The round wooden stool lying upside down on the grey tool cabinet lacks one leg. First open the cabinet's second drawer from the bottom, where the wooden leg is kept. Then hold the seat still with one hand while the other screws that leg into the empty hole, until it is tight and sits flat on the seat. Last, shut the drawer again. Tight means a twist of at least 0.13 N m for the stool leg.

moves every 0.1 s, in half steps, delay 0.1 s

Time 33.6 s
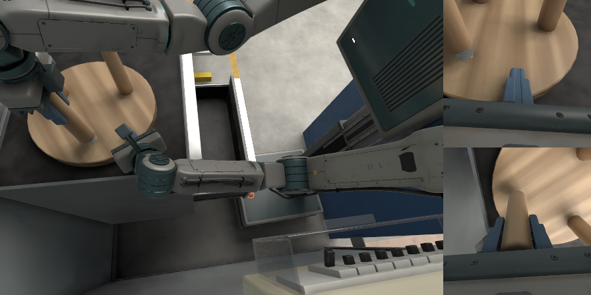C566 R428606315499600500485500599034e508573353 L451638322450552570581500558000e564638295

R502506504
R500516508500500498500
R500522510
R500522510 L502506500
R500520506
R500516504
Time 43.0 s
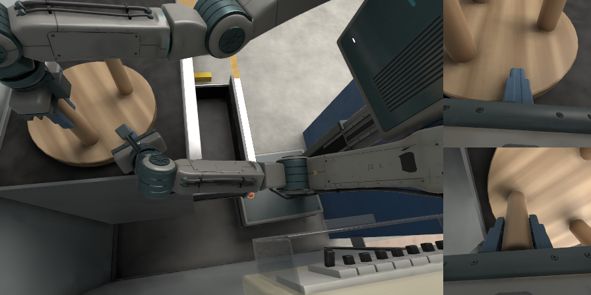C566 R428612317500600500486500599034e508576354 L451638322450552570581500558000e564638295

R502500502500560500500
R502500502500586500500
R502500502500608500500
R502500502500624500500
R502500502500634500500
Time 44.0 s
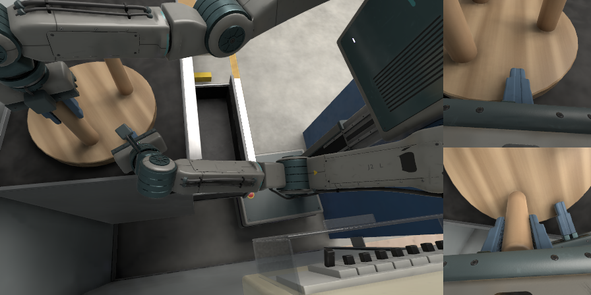C566 R428612317501600500596499528034e508576354 L451638322450552570581500558000e564638295

R502500502500644500500
R502500502500644500500
R502500502500644500500
R502500502500642500500
R502500502500642500500
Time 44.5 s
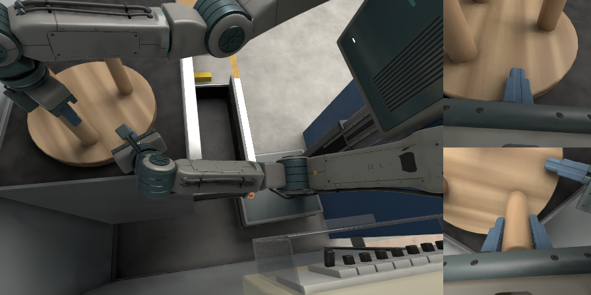C566 R428612317501600500571499429034e508576354 L451638322450552570581500558000e564638295

R502500502502642500500
R502500502502642500500
R502500502502642500500
R502500502502644500500
R502500502502644500500
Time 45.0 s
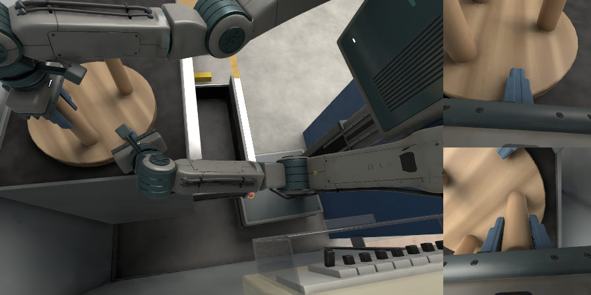C566 R428613317500600500485500401035e508576354 L451638322450552570581500558000e564638295

R500500502500648500500
R500500502500652500500
R500500502500650500500
R502500502500652500500
R502500502500652500500
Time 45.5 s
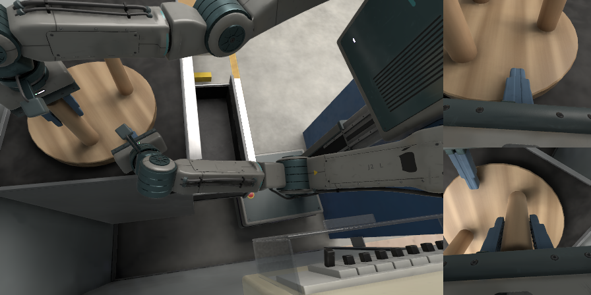C566 R428612317501600500416501446036e508575354 L451638322450552570581500558000e564638295

R502500502500650500500
R502500502500648500500
R502500504500640500500
R502502504500628500500
R502502504502610500500
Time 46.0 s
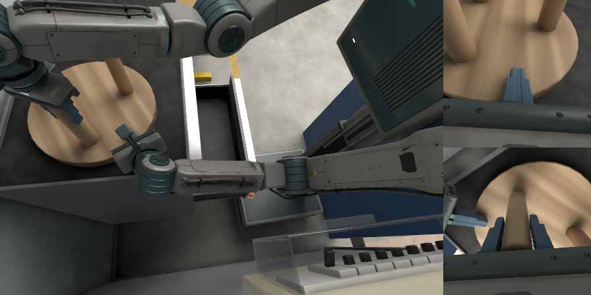C566 R428612316500600500407500536036e508576354 L451638322450552570581500558000e564638295

R502502502502582500500
R502502502500554500500
hold
hold
hold
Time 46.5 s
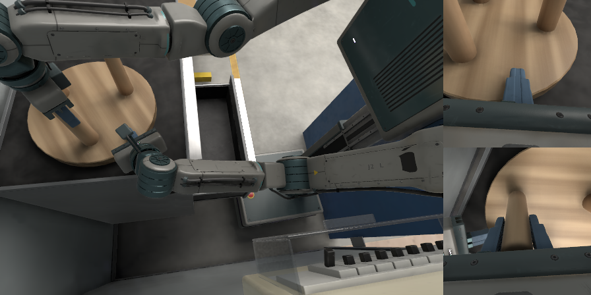C566 R428612317500600500429500571034e508576354 L451638322450552570581500558000e564638295

hold
R502502502500508500532
hold
hold
hold
hold
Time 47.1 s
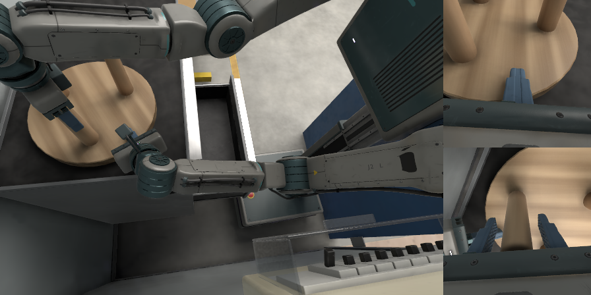C566 R428613317500600500431500573066e508576354 L451638322450552570581500558000e564638295

hold
R504494500
R502478500
R502458500 L502504500
R502428500 L504490496
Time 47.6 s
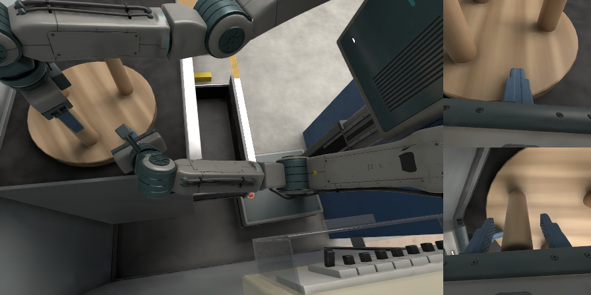C566 R428612317500600500432500573066e508576354 L451638322450552570581500558000e564638295

R502408502500500502500 L510472492498500498510
R500396504494500510500 L518452484500498500509
R502402506488500520500 L530438478502494502538
R514420510478500532500 L546444467504486504500
R526442516470500538500 L560454459506480506540
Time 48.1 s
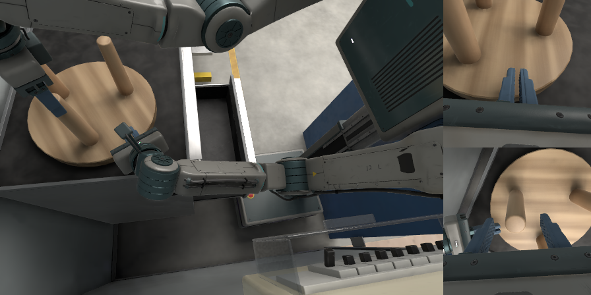C566 R427595317494600496432499574066e508572353 L453632319449552569580500560010e564638295

R548466523462498542500 L569464453506476508540
R570486533456496540500 L571470451506474508540
R590504541452494539500 L573474451508474508540
R611522551450492537500 L575472449508472508532
R625540557452492533500 L577472449508472508524
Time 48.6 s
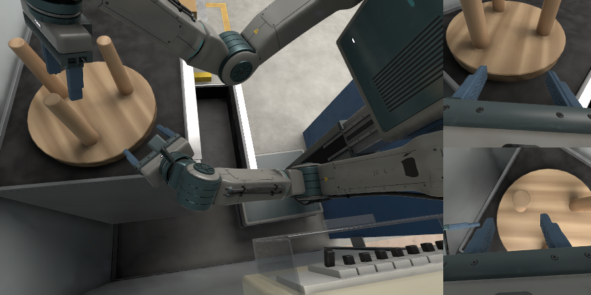C566 R438590322468590470431500573066e518598355 L466625310436546561569500572096e577645293

R635556560456490528500 L567474453506476508500
R637568562462492524500 L554480463506482506500
R635578560468492520500 L534486478
R633586560472492516493 L516494490502494502500
R629594559478494512500
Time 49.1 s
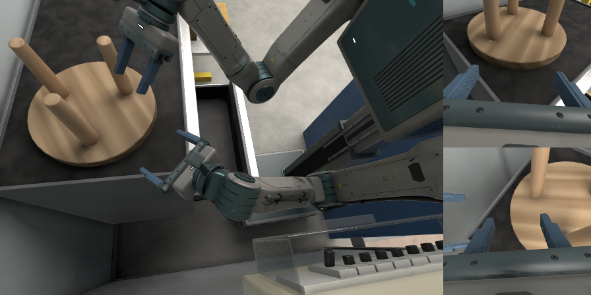C566 R463601334455571446427506568066e541630364 L478621302426541554559500581110e590650290

R627600559482496510484
R625606557486496506500
R623608555488498504491
R621612553
R617616551494500500490
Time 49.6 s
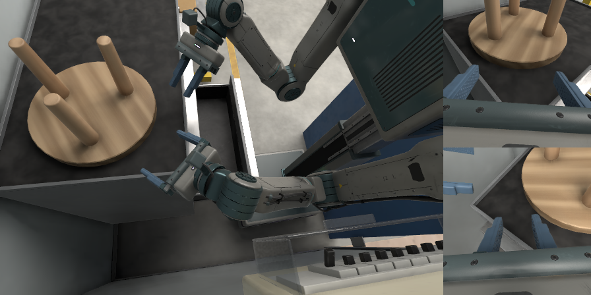C566 R487621345452561437425509565041e574650381 L478621302426541553558500581110e591650290

R613620551496500498500
R611622551498500496491 L502498500
R609624551
R607626551502500496491
R607628551502500496500
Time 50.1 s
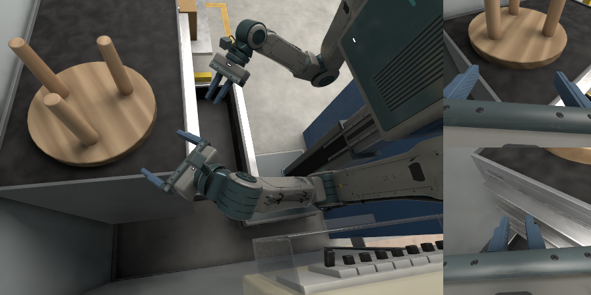C566 R508645355453561436425511565014e610653402 L478621302426541553558500581110e591650290

R605628551502500494494
R605630553
R603630553502500496495
R603628555
R603628555504502498500
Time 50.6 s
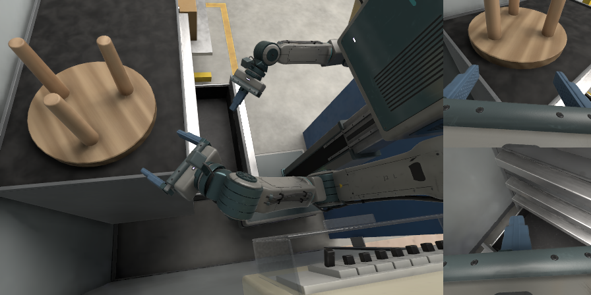C566 R528671365455563436425513565000e639643420 L478621302426541553558500581110e591650290

R601626559504504498500
R601628561504506500500
R597628563504508500500
R595628567506510500500
R591630569506514500500
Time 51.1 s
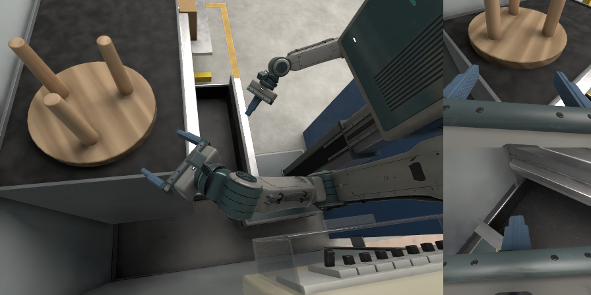C566 R548697376454564439427512568000e654631430 L478621302426541553558500581110e591650290

R587632573508516500500
R583634573510518498500
R577636575512518498500
R573640573514520498500
R567646571516520498500
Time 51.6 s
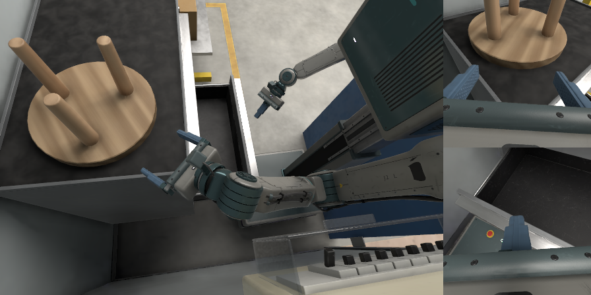C566 R564723390448567448435509576000e659626431 L478621302426541553558500581110e591650290

R557650569518520496500
R547650565518518496500
R533640560518514498500
R519622550516512500500
R506594540514508502500
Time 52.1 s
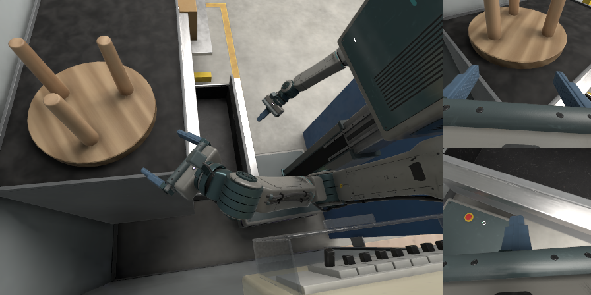C566 R573752403443573462445501584000e652633427 L478621302426541553558500581110e591650290

R502566528512506502500
R500538516
hold
hold
hold
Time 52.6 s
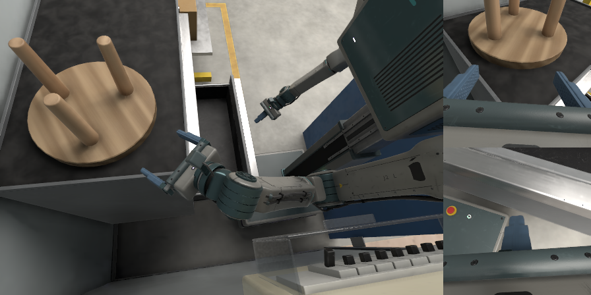C566 R573763408441574468448496585000e643640423 L478621302426541553558500581110e591650290

hold
hold
hold
L504496498
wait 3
R498498498
R486498496
R470498494500500502500
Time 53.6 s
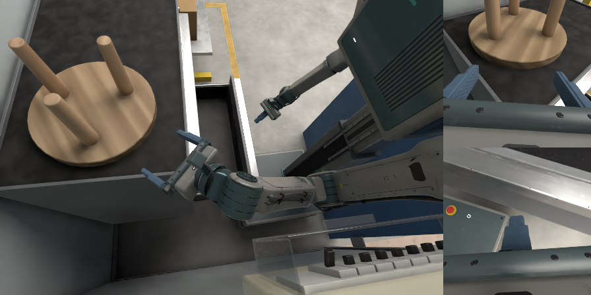C566 R573763408441574468448495585000e643640423 L478621302426541553558500581110e591650289

R458498494
R448498493
R440498493
R430498491500500502500
R412498489
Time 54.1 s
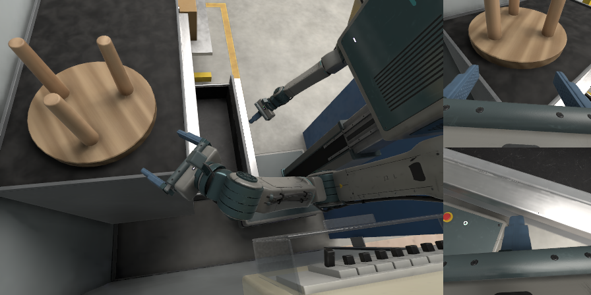C566 R564763407441574468448495585000e639642423 L478621302426541553558500581110e591650289

R388498485498502504500
R376498483
R368498484498502504500
R366496484498502504500
R368496483
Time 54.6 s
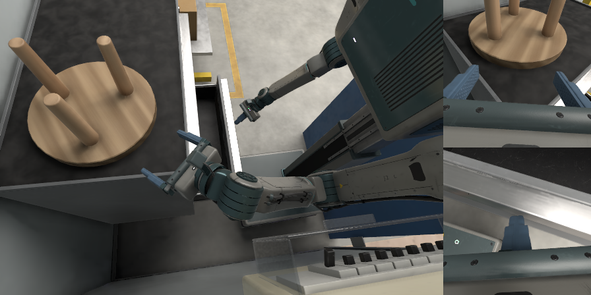C566 R542764404440573468449495586000e627647421 L478621302426541553558500581110e591650289

R368494481498504504500
R368494481
R368496481
R370496481500502504500
R382496483
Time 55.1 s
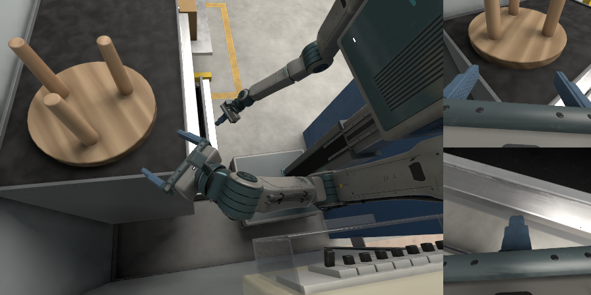C566 R516764401438571468450495587000e607652417 L478621302426541553558500581110e591650289

R398496485500502504500
R422496489
R442496493
R454496495
R460496494
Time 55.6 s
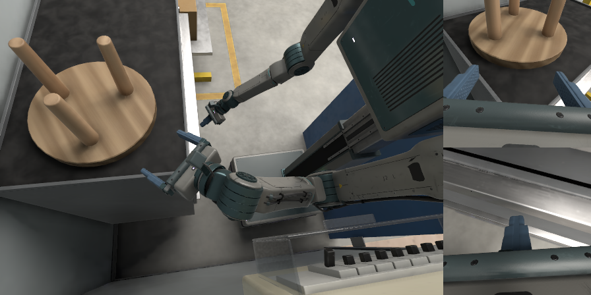C566 R498763398436570469451495587000e589653414 L478621302426541553558500581110e591650289

R464496494
R468496494
R478496496
hold
hold
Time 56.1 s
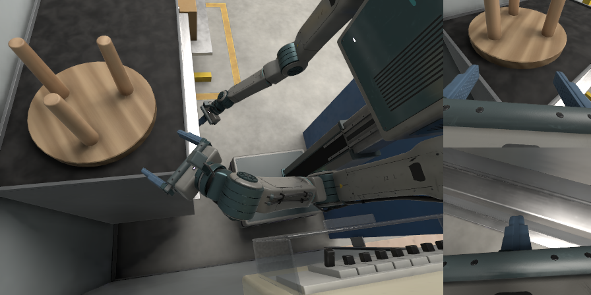C566 R493763397436570469451495587000e582652412 L478621302426541553558500581110e591650289

hold
hold
R508492502500500500510
R528486504500500500524
R558474507
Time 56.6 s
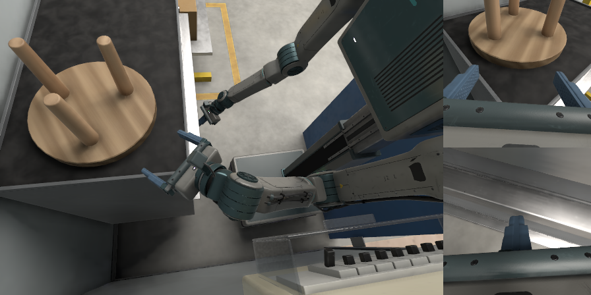C566 R493763397436570469451495587000e582652412 L478621302426541553558500581110e591650289

R590462511500500500540
R606446513500500502540
R612434513500500502540
R608430513500500502540
R598432511498500502540 L500498498
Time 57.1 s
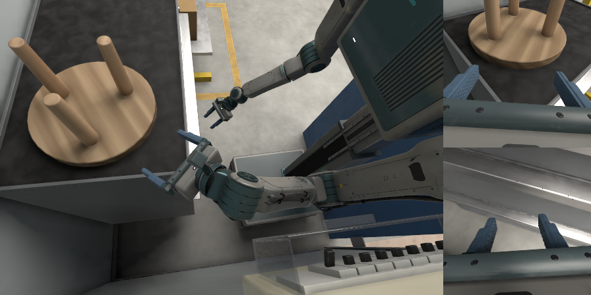C566 R510755400436571469451494587071e605652418 L478621302426541553558500581110e591650289

R580444509498500502530
R560458507
R536472504500500500500
hold
hold
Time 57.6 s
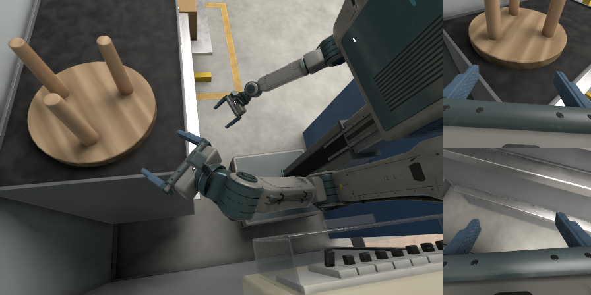C566 R523746401436570468451495587110e625647423 L478621302426541553558500581110e591650289

hold
R502498500
hold
hold
hold
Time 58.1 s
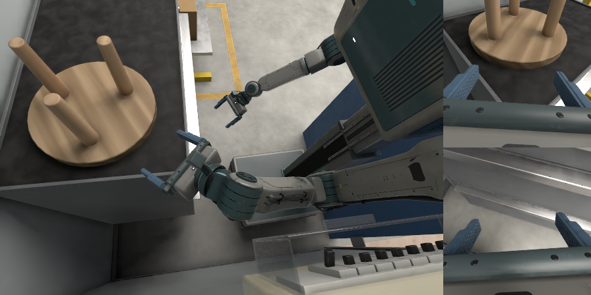C566 R524746401436570468451495587110e626647424 L478621302426541553558500581110e591650289

hold
hold
hold
hold
hold
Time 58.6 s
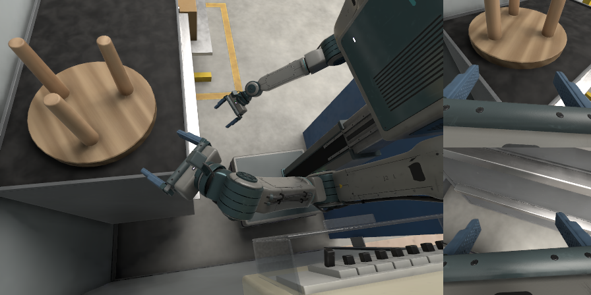C566 R524746401436570468451495587110e626647424 L478621302426541553558500581110e591650289

done
